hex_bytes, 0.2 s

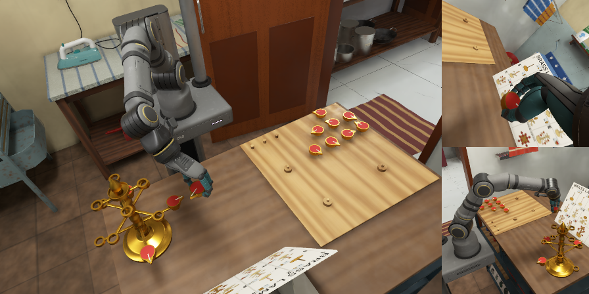R -126 581 439, 0 100 1, 85 1 -53, 35, tips 13 15 104, 18 63 105, 3 63 105. Base. Camera 830, -9 71 70, 99 12 0

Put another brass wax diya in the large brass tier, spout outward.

5FD6FB7527EB7F78FFBE2800800800800800800800800800800800800
